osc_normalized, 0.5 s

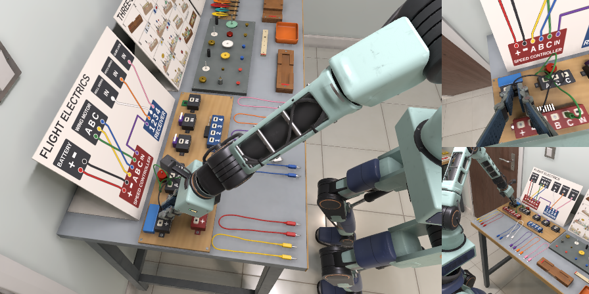R 652 184 59, 54 -1 -84, 0 -100 1, 13. Base. Camera 478 473 764, 8 -57 -82, -99 -13 -1

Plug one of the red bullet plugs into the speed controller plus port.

[-0.015, 0.000, 0.044, 0.000, 0.000, 0.000, 0.81, 0.000, 0.000, 0.000]
